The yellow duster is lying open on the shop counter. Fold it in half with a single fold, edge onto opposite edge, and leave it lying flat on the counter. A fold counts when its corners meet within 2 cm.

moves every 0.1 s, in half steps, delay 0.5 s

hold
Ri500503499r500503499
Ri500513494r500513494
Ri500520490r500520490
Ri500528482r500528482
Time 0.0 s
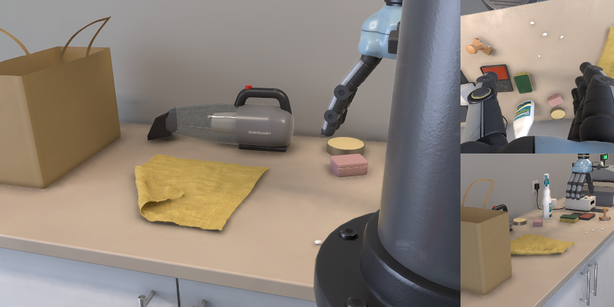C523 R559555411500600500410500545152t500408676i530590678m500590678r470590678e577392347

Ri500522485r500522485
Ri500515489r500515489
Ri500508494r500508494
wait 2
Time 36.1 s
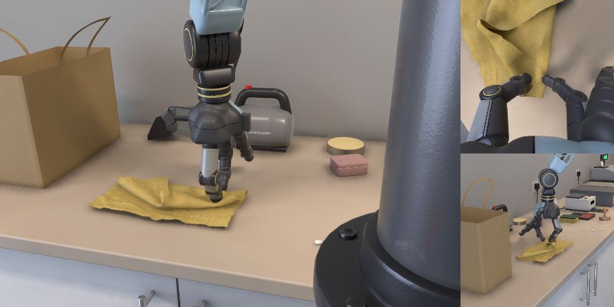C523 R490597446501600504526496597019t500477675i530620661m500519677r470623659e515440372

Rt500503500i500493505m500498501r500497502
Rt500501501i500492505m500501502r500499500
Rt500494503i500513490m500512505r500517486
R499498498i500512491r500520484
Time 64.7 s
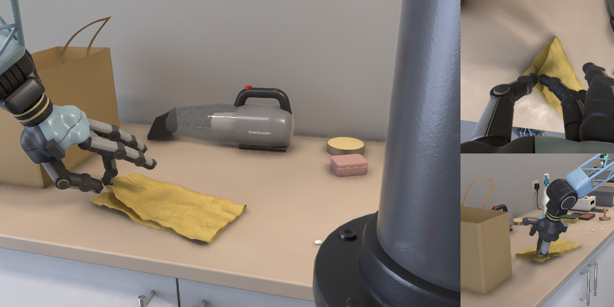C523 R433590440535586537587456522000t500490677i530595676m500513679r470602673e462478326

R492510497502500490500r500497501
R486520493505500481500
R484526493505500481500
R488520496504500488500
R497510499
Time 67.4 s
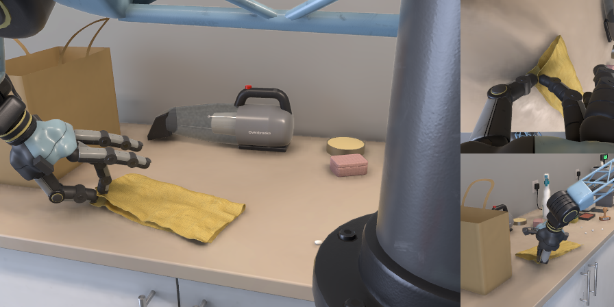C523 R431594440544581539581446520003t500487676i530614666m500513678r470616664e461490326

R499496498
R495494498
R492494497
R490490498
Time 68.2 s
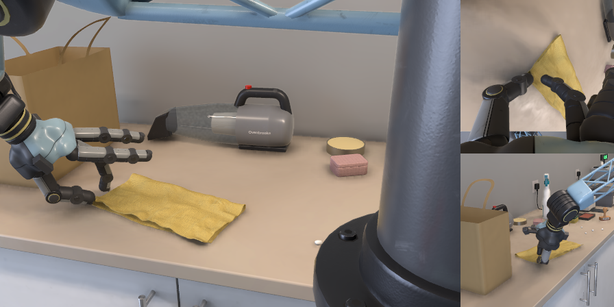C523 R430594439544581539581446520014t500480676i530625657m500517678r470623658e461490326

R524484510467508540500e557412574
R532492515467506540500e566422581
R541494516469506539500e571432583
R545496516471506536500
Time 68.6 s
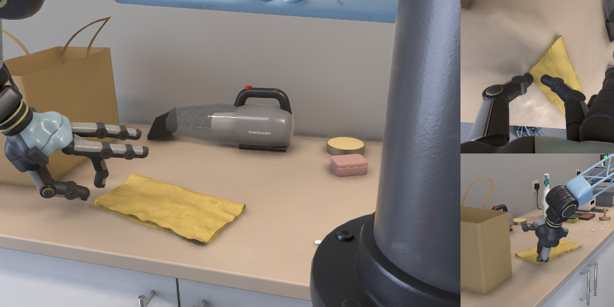C523 R429590439540584536584451522014t500480676i530625657m500517678r470623658e462485328

R535498511479504524500
R518498508490502513500
hold
R499498498498500501500
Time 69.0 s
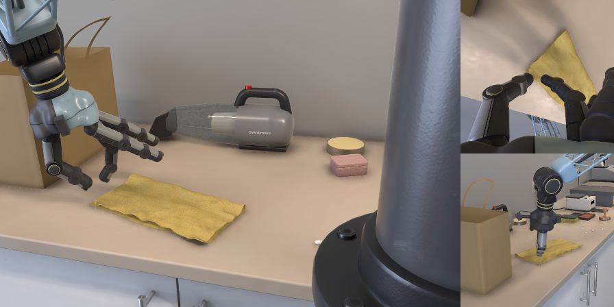C523 R432587440518597515594479525014t500480676i530625657m500517678r470623658e472467341

hold
hold
R483506496499494503500t500498500m500502500
R466512492499490507500t500495500m500505500
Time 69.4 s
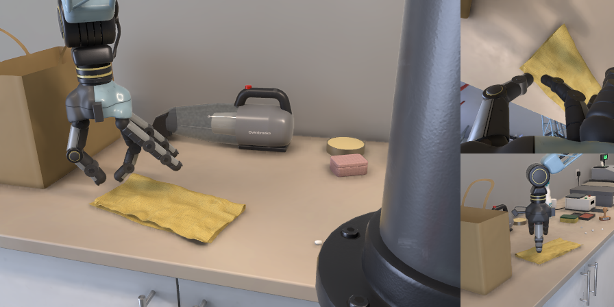C523 R439587442501600501597499524014t500480676i530625657m500517678r470623658e482459352

R459524491498486510500m500505500
R465530493498484510500
R478532494499486507500
R488526498
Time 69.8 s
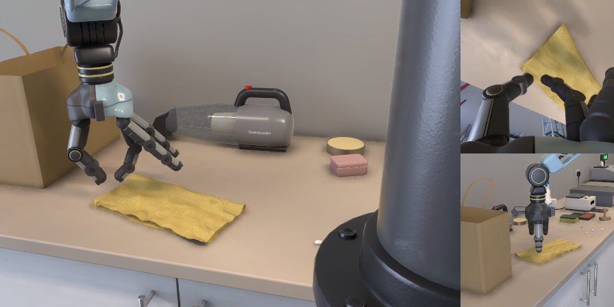C523 R439587443500600500597500524014t500480676i530625657m500517678r470623658e483459353

R495522498
R499520498
R502514499
hold
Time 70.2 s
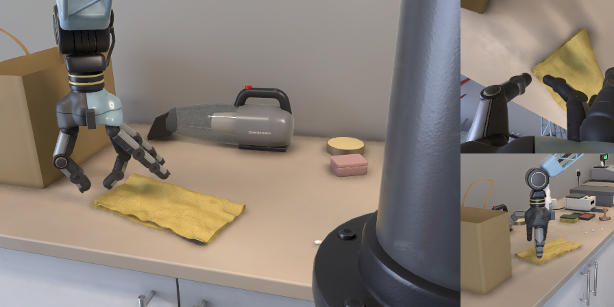C523 R432591441495600498594505533022t500476676i530625657m500522678r470623658e483463355

hold
hold
R500500500
R499500498
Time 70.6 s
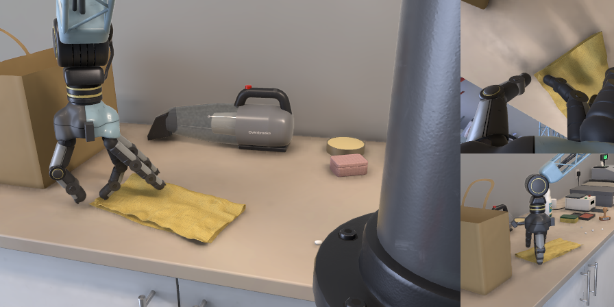C523 R430596441494600498593507536024t500476676i530625657m500522678r470623658e483467356

R497500497
R494498496
R492496497
R492494497
R492492497
R490492496
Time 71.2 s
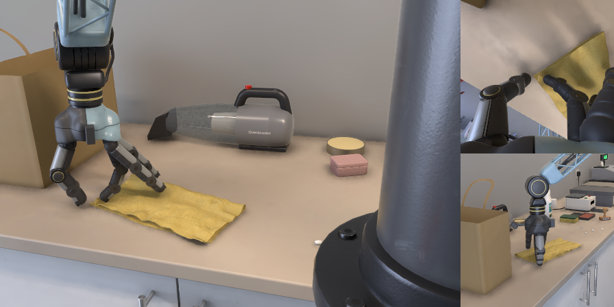C523 R430597441494600498593507536024t500476676i530625657m500522678r470623658e483467356

R490492496
R492494497
hold
hold
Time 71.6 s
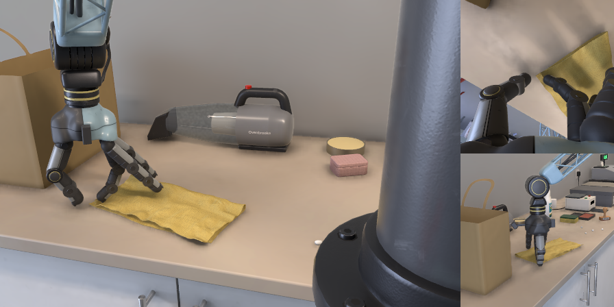C523 R428596440494600498593507536024t500476676i530625657m500522678r470623658e482467356

hold
R497500497
R492502497
R490504496
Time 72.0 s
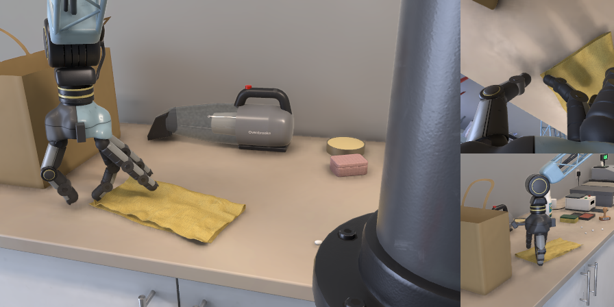C523 R426595439494600498593507536024t500475676i530625657m500522678r470623658e482467355

R491506495
R494506496
R494504496
R492504497
R492502497
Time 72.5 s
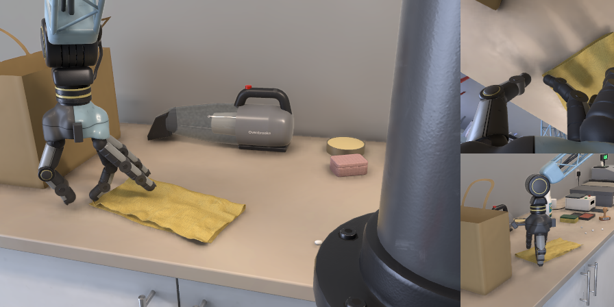C523 R425595439494600498593507536024t500475676i530625657m500522678r470623658e481468355

hold
hold
hold
R502470499500496500500t500497500m500503500
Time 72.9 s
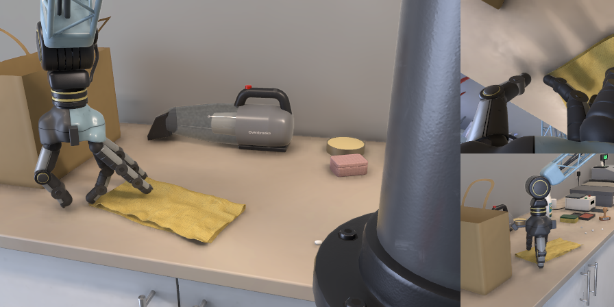C523 R424596438494600498593507536024t500475676i530625657m500522678r470623658e481469355

R506440498500494500500t500493500m500507500
R522412495502486499500t500490500m500510500
R548406491501478497500t500488500m500512500
R569408489502472495500t500488500m500512500e524400475
R583418485502470495500t500487500m500512500e529402475
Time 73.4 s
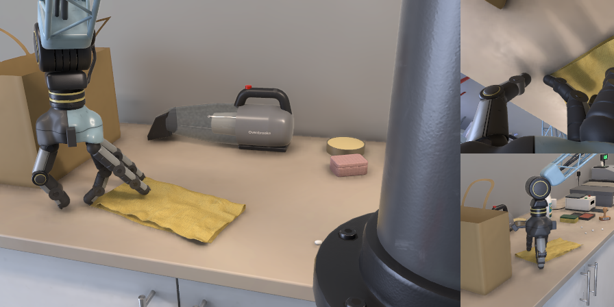C523 R423596438494600498593507536024t500475676i530625657m500522678r470623658e480470354

R592432481502472495500t500489500m500511500e533406475
R597440479500474496500t500492500m500507500
R600452480500476496500
R596464480500478496500
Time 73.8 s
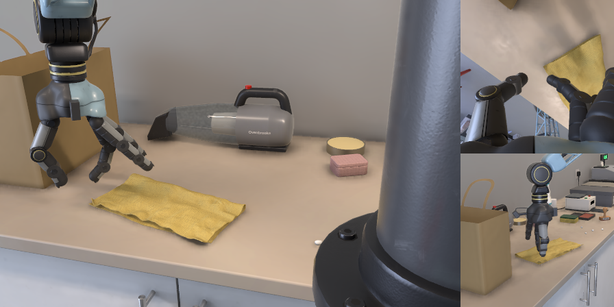C523 R425584437494600498591506542038t500469676i530625657m500529678r470623658e483456352

R582478483500484496500
R564488487500488496500
R534494493
hold
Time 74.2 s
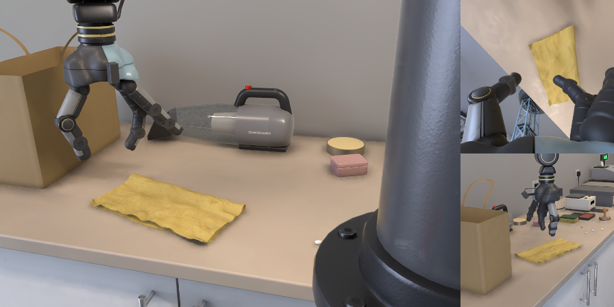C523 R444568434497600499579503561066t500455676i530625657m500544678r470623658e490437347

hold
hold
hold
R522506495500516500500t500502500m500498500
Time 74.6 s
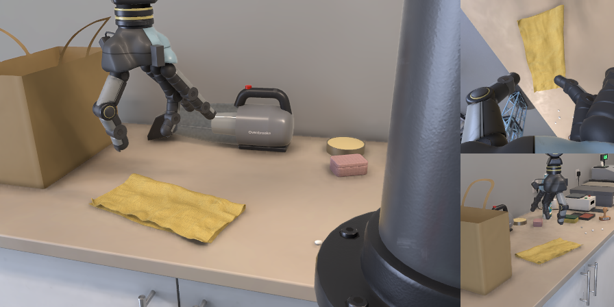C523 R461562431499600500571501570069t500453676i530625657m500545678r470623658e498425345

R540516492500534500500t500505500m500495500
R556526490500550500500t500509500m500491500
R559528491500554500500t500511500m500489500
R557534492500558500500t500512500m500488500
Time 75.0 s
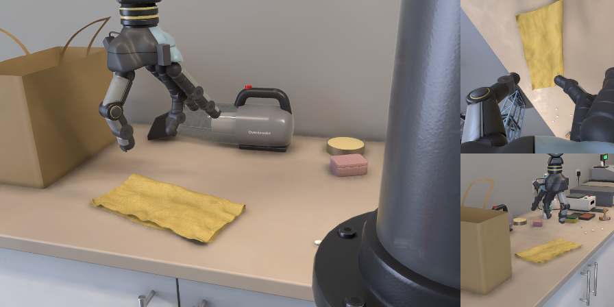C523 R462562430500600500571500571069t500453676i530625657m500545678r470623658e499424345

R554534495500558500500t500513500m500488500
R550538495499558498500t500513500m500488500e482518499
R547538498499556498500t500513500m500488500e480522499
R542540498500556500500t500503499m500497499r500501499
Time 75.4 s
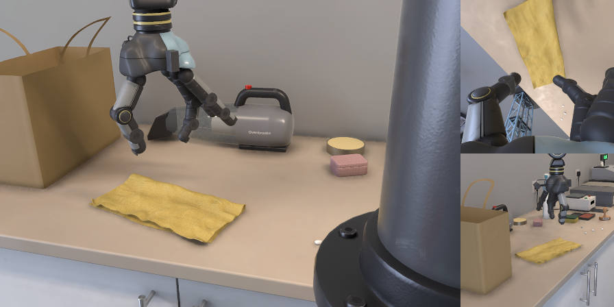C523 R469565429500600500583500555062t500456676i530625657m500541678r470623658e499423344

R541542500500556500500t500507498i500496504m500490497r500499501
R536542504502556499500t500503500i500500501m500498500r500501499
R530544505502556499500t500502500m500498500
R525544507500554500500t500506498i500498501m500492498r500499500
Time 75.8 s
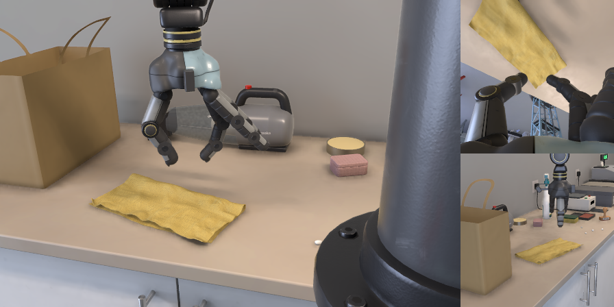C523 R480572428500600500598500518034t500470676i530625657m500527678r470623658e497425344

R521542509500548500500t500501500i500501499m500499500r500502498
R515538509500530500500t500503499m500497499r500502498
R509534505t500507498i500501499m500491497r500501499
R507532506t500498501i500504497m500503501r500504496
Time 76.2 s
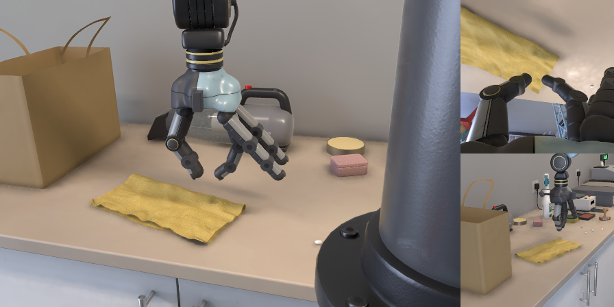C523 R488580428500600500598500479017t500478675i530623658m500518677r470623659e494430346

R509532505t500503499i500502498m500496499r500503497
R509526507t500497502i500504496m500507503r500505496
R512518512
R515508515
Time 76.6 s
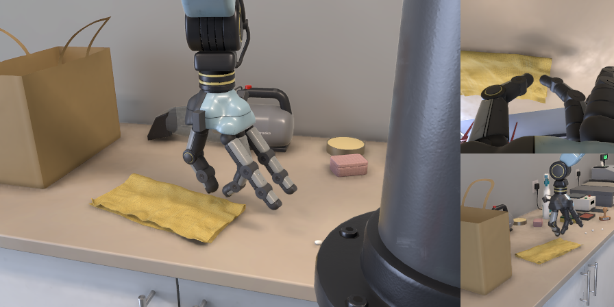C523 R492589430500600500586500449012t500480675i530621660m500515677r470620661e491437349

R518504517r500504496
R518500517
R517498515r500503497
R511498511r500505496
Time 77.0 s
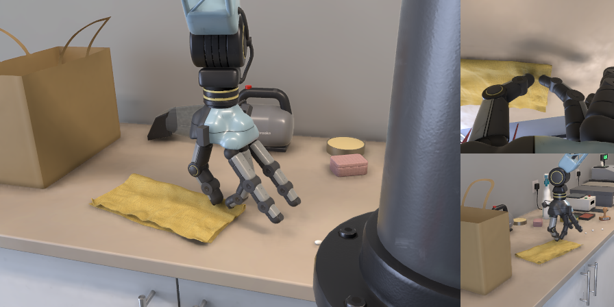C523 R493596431500600500586500448007t500482674i530623658m500513676r470619662e492441352

hold
Rr500503497
hold
hold
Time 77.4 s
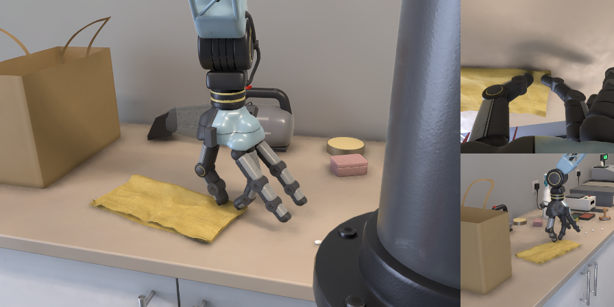C523 R496597434500600500586500449014t500480676i530624657m500517678r470621660e493443355

R502476499t500496500m500504500e495490487
R499450498t500493500m500507500e497474477
R497424499t500490500m500510500
R494412500t500488500m500511500
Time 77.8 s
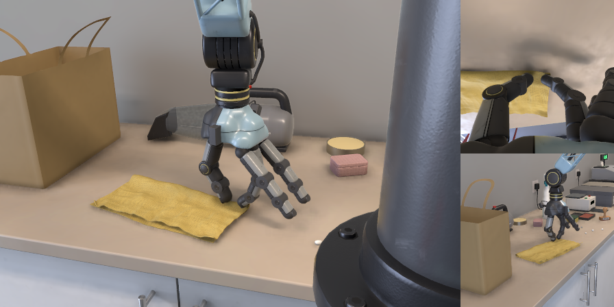C523 R497597436500600500586500449014t500480676i530625657m500517678r470625657e494443356

R486406503t500488500m500512500
R476406504t500487500m500512500
R469412504t500487500m500512500
R467420505t500487500m500512500
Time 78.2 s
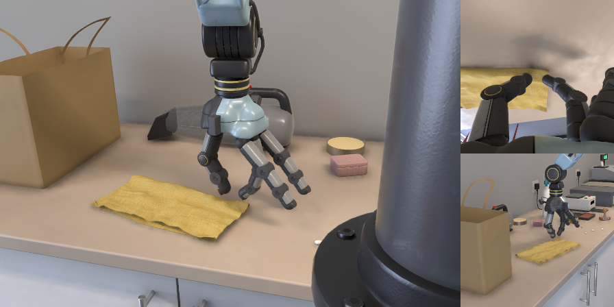C523 R497590435500600500586500449022t500476676i530625657m500522678r470625657e494441354

R470436506t500488500m500512500
R474454504t500490500m500510500
R486476503
hold
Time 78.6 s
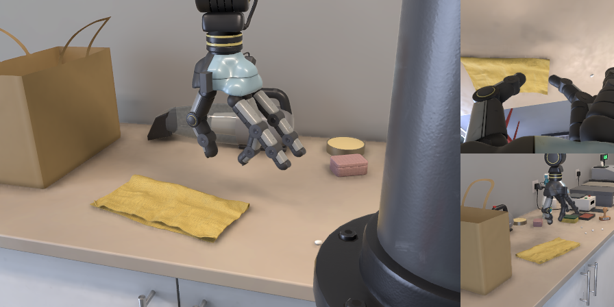C523 R494572436500600500586500449049t500463676i530625657m500535678r470625657e495430347

hold
R500500500
hold
Rt500499500
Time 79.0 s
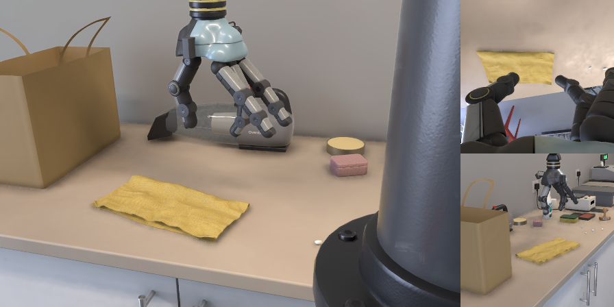C523 R488560437500600500586500448075t500450676i530625657m500548678r470625657e495425342

hold
hold
hold
hold
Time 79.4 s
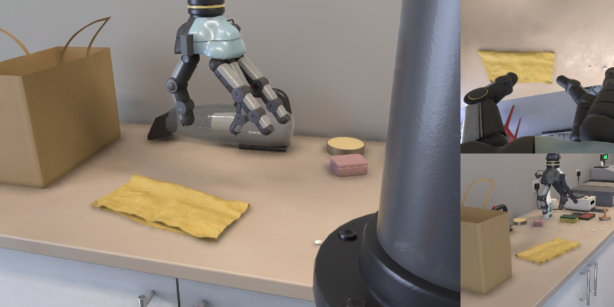C523 R488560437500600500586500449079t500448676i530625657m500550678r470625657e495425342

hold
hold
hold
hold
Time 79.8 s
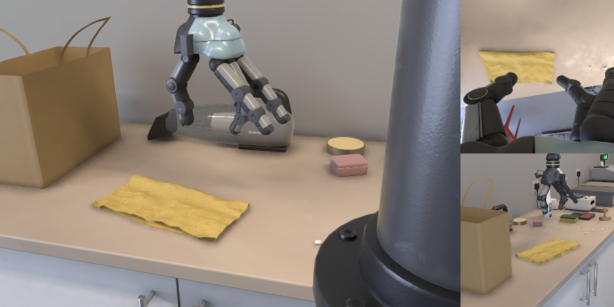C523 R488560437500600500586500449079t500448676i530625657m500550678r470625657e495425342

done
